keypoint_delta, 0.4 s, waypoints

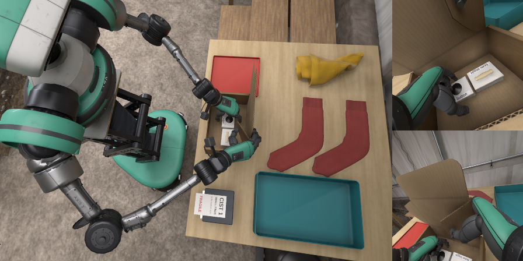R 92 815 247, 17 57 81, 98 -14 -11, 35, tips 14 21 124, 21 71 125, 4 72 125, -12 69 122, -28 71 109. L 45 979 345, -2 98 -17, -99 0 13, 51, tips 15 -2 125, 15 -91 125, 6 -43 74, -10 -40 66, -22 -39 60. Base. Camera 996, -9 95 30, 100 10 0

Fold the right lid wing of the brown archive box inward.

R499501503517499497485503501t502511499i500492499m500494500r500497500l501496500 L500506500503500500494501502t500498500i500500500m500500502r500500499l500500500
